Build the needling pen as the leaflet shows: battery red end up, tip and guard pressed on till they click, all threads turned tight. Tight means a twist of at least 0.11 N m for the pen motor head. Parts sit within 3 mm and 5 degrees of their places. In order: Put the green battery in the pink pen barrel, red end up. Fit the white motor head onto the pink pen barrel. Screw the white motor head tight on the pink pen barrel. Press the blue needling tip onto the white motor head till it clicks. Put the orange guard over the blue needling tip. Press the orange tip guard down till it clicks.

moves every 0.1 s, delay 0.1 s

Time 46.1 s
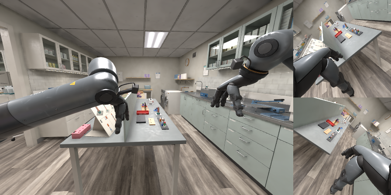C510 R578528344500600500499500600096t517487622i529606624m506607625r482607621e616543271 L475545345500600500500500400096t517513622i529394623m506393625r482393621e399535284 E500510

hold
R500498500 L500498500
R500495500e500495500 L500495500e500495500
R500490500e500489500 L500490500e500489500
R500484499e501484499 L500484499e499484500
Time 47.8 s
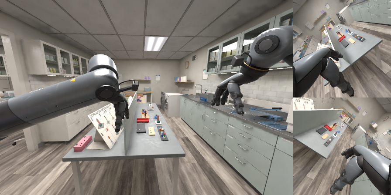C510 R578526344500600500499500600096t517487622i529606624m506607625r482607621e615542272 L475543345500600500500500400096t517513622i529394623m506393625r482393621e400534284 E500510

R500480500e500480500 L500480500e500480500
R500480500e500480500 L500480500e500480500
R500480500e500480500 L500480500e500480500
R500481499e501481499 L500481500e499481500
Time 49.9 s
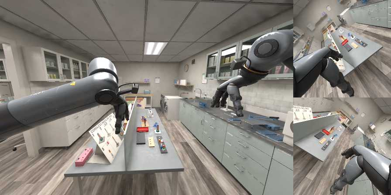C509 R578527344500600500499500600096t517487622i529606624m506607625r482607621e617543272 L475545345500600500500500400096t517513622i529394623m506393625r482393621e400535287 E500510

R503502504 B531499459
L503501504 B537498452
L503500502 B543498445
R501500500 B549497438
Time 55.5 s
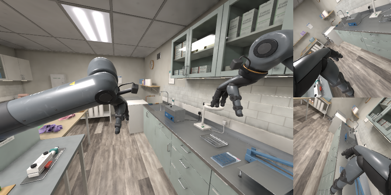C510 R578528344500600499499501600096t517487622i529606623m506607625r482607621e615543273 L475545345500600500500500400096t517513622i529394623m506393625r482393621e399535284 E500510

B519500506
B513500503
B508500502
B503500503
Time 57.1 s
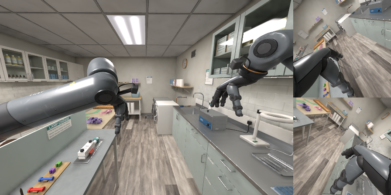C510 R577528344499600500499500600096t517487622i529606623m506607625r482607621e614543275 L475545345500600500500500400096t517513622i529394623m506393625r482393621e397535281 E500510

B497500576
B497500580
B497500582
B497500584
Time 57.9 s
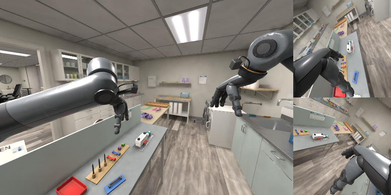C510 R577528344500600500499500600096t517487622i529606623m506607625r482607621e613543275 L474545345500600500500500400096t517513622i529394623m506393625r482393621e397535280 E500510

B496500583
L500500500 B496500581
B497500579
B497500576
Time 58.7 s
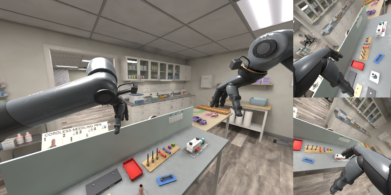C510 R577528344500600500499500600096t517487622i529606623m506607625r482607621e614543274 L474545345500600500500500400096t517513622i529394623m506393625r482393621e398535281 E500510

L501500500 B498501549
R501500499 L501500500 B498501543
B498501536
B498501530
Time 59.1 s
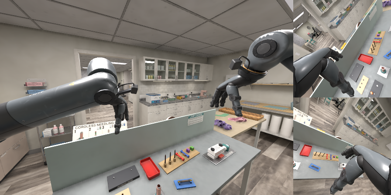C510 R578528344500600500499500600096t517487622i529606623m506607625r482607621e615543273 L475545345500600500500500400096t517513622i529394623m506393625r482393621e398535282 E500510

L502499499 B499501522
B499501515
R502500500 L501500501 B499501507
hold
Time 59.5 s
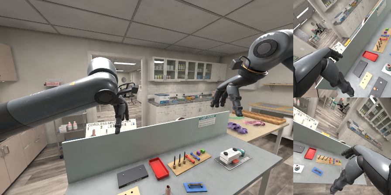C510 R578528344500600500499500600096t517487622i529606623m506607625r482607621e616543272 L475545345500600500500500400096t517513622i529394623m506393625r482393621e399535284 E500510

hold
hold
hold
hold
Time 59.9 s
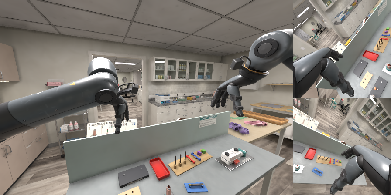C510 R578528344500600500499500600096t517487622i529606623m506607625r482607621e615543271 L475545345500600500500500400096t517513622i529394623m506393625r482393621e399535284 E500510

B500500500 E501508
E506530
E512563
E519596
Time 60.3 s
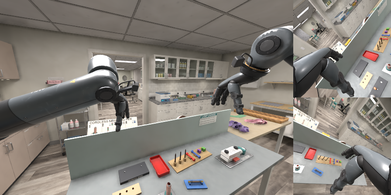C513 R579526343500600500500500600096t517487622i529606623m506607625r482607621e616542270 L476544345500600500498500400096t517513622i529394623m506393625r482393621e400533285 E501514

E523621
E525632
E524628
E521608
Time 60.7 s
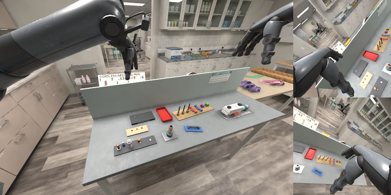C542 R590514337500600500510500599096t517487622i529606623m506607625r482607621e620530261 L488532350500600500489500401096t517513622i529394623m506393625r482393621e406522297 E506543

E514575
hold
hold
hold
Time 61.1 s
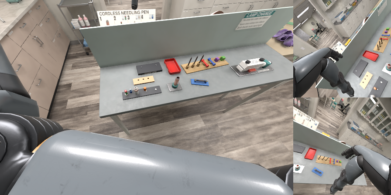C561 R597508336500600500516500599096t517487622i529606623m506607625r482607621e622524258 L496526355500600500482500402096t517513622i529394623m506393625r482393621e411515308 E510561

hold
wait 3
Rm500499500
Rm500485500r501492501
Rm500453486r503463497
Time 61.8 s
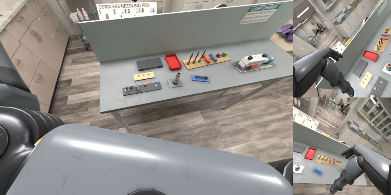C561 R597508336500600500517500599096t517487622i529606623m506603625r482605621e622524258 L496526355500600500482500402096t517513622i529394623m506393625r482393621e411515308 E510562

Ri500499500m500445466r505438472
Rm500458454r504447451
Rm500482465r501473456
Rr500494476
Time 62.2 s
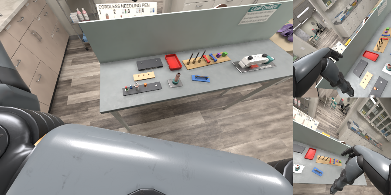C561 R597508336500600500517500599071t517487622i529605624m506545580r487540578e622524258 L496526355500600500482500402096t517513622i529394623m506393625r482393621e411515308 E510562

hold
Rr500500494
R500496500t500505502i499490502 L496500500500499500500
R500490500500499500500t500511502i498484502r500501497e497491500 L489500501500498500500
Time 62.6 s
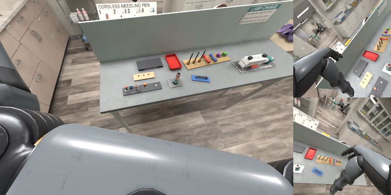C561 R597508336500600500517500599069t517488622i529603624m506544575r487540568e621523258 L495526355500600500483500401096t517513622i529394623m506393625r482393621e410515308 E510562

R492485500500498500500i499485501e495485500 L478500501500497500500
R480482501500497500500t500511500i499489499e492482504 L468500501500496500500
R466489503500496500500t500511500i499490500e492484505 L458500503500495500500
R455504505501495499500t500510500i499488500e494493507 L450500504500495500500
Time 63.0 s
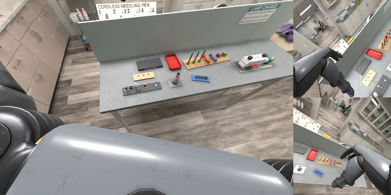C561 R589502336499600499512501599045t517503624i527584625m506544575r487540567e618516260 L482526356500600500489500401096t517513622i529394623m506393625r482393621e402517302 E510562

R451518505501494499500t500512500i499488500 L446500504500495500500
R452526505500494500500t500510500i500495500 L445500504500494500500
R454529505500495500500t500509500i500496500 L446499504500495500500
R455531504500495500500t500508500 L446500504500495500500
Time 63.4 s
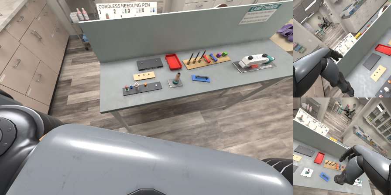C561 R571510338501600500505500600029t517514624i526574625m506544575r487540567e617517263 L462526358500600500496500400096t517513622i529394623m506393625r482393621e393518291 E510562

R454531504500494500500t500507499i499487497m500500498r500500499 L449500504500495500500
R454532504500494500500t500499500i500499500m500500499r500499500 L454500503500495500500
R455532504500494500500t500501500i500501500r500499500 L462500503500495500500
R457533504500494500500i501506501m500500501r500500501 L470499503500495501500
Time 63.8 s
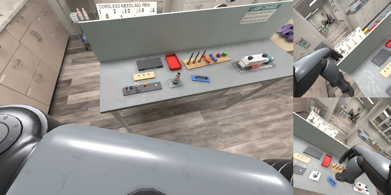C561 R549525340502600500495500600021t517519624i526570625m506544574r487540567e614521272 L439526359501600500504500400096t517513622i529394623m506393625r482393621e384518274 E510562

R457534503500494500500r500501500 L479499502500496501500
R457535502500494500500 L487500501500497500500
R457535501501494500500 L492500500500498500500
R458535501501494500500
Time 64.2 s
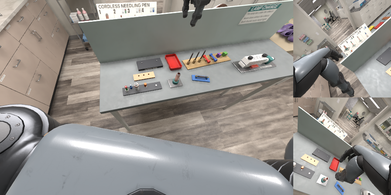C561 R532539341502600500487500599021t517520624i526572625m506544575r487541567e609524279 L432525360500600500508500400096t517513622i529394623m506393625r482393621e383518271 E510562

R458536500500494501500 L499500500
R459537499500494501500
R460537499500494501500
R460537498500494501500
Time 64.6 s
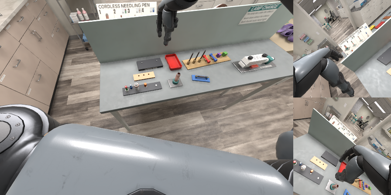C561 R512557340501600500478500597021t517521624i526572625m506544575r487541567e600531290 L432525360500600500509500400096t517513622i529394623m506393625r482393621e383518271 E510562

R460538497500495500500
R461539496500495500500
R461539495500494501500
R462540495500494501500
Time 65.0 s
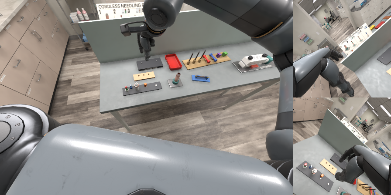C561 R494574338501600499469501595021t517521624i526572625m506544575r487541567e589537298 L432525360500600500509500400096t517513622i529394623m506393625r482393621e383518271 E510562

R464541495501495501500
R464542495501495501500
R465542495500495501500
R467543496500496500500e473521508
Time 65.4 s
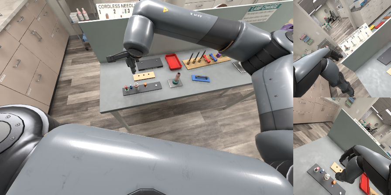C561 R478592336500600500462500593021t517521624i526572625m506544575r487541567e577544303 L432525360500600500509500400096t517513622i529394623m506393625r482393621e383518271 E510562

R472542496500497500500e477524505
R479540497501497500500
R488534498501497501500
R496527499
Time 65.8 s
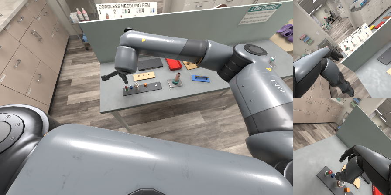C561 R469609335500600500458500591021t517521624i526572625m506544575r487541567e569553305 L432526360500600500509500400096t517513622i529394623m506393625r482393621e384518271 E510562

R500520500
R501514500500500500500
R501507500
R500503500
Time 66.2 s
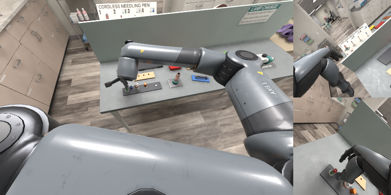C561 R469616335500600500457500591021t517521624i526572625m506544575r487541567e568556304 L432526360500600500509500400096t517513622i529394623m506393625r482393621e383518271 E510562

hold
hold
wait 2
R500503499t500505500i500496500
R501507499
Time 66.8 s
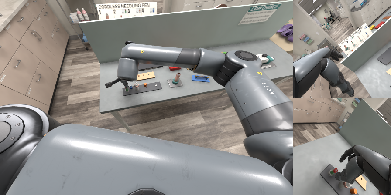C561 R469616335500600500458500591021t517521624i526572625m506544575r487541567e568556304 L432526360500600500509500400096t517513622i529394623m506393625r482393621e383518271 E510562

R501511498i500496500
R501512498t500503500m500500499
R501510498t500507499i499494499m500500497r500500498
R501508499t500503500i500496500m500501500r500499500
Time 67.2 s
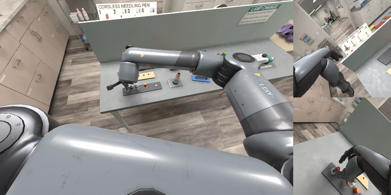C561 R469621334500600500457500591013t517526624i525568625m506544575r487541567e568558304 L432526360500600500509500400096t517513622i529394623m506393625r482393621e383518271 E510562

R500506500t500504500i500496500m500500501r500500501
R500504500t500503500i500497500r500500501
Rt500504500i500496500
Rt500504500
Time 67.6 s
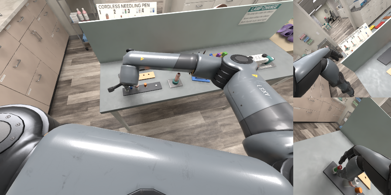C561 R469623334500600500458500591005t517531623i525562624m506544575r487540567e568559304 L432526360500600500509500400096t517513622i529394623m506393625r482393621e383518271 E510562

Rt500504500i500497500
Rt500504500i500496500
Rt500502499i500498499
Rt500505498i499494498m500500498r500500498
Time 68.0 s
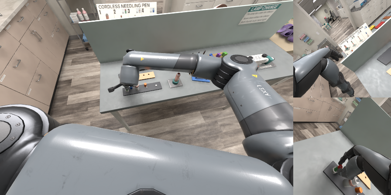C561 R469623334500600500458500591002t517534624i525560625m506544575r487540567e568559304 L432526360500600500509500400096t517513622i529394623m506393625r482393621e383518271 E510562

Rt501509496i499491496m500500497r500500497
Rt501509497m500500497r500500497
R500499500t502509498i499491497m500500497r500500497
R500495500m500500497r500500497
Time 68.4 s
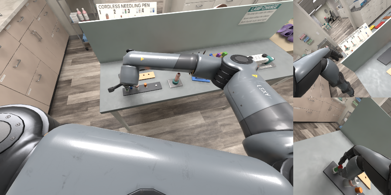C561 R469623334500600500458500591000t516535623i525559624m506544572r487540564e568559304 L432526360500600500509500400096t517513622i529394623m506393625r482393621e383518271 E510562

R500491500500501500500m500500497r500500497
R500485500500503500500t503506498i500495498m500500497r500500497
R500478500500503500500t503503499i500497499m500500497r500500497
R502470500500504500500r500501498e501488502
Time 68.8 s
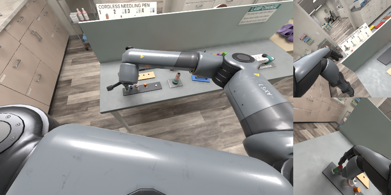C561 R469618334500600500460500592000t516535623i525559624m506544568r487540560e568556304 L432526360500600500509500400096t517513622i529394623m506393625r482393621e383518271 E510562

R506465501500506500500r500501500e505488501
R518463504500507500500t501504499
R530463506500508500500
R539467508500508500500m500500501
